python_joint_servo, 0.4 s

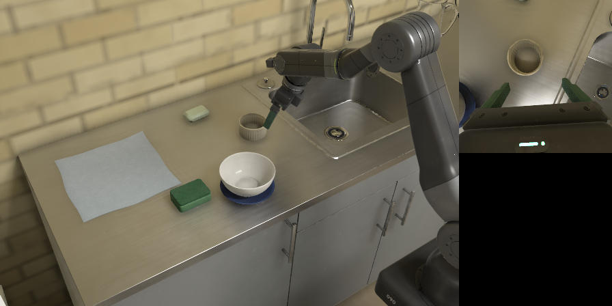R joints 84 45 67 9 49 154, 93 -656 993, 16 -31 -94, -89 -46 0, 110. Torso joints 474. Camera 846 290 1833, -41 -66 -64, -85 53 -1
arm.servo_j([1.464, 0.785, 1.166, 0.164, 0.862, 2.683])
arm.gripper.move(0.110)
torso.move(0.474)

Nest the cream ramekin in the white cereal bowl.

arm.servo_j([1.427, 0.839, 1.085, 0.145, 0.884, 2.734])
